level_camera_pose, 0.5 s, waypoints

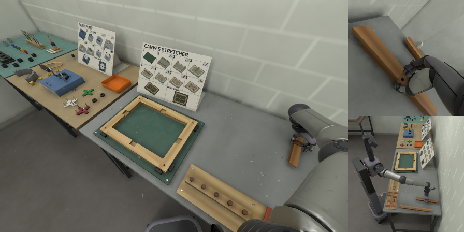R 588 582 323, 1 100 0, 80 0 -59, 26, tips 13 18 104, 18 56 105, 3 56 105, -11 55 102. Base. Head -8 49. Camera 587, 0 76 65, 100 0 0
R647646331501600500580500441026t500500500i500500500m500500500r500500500 B500500500 E500500

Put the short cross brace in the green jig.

R647634331500600500581500441009t504540482i499477490m501488495r501494498
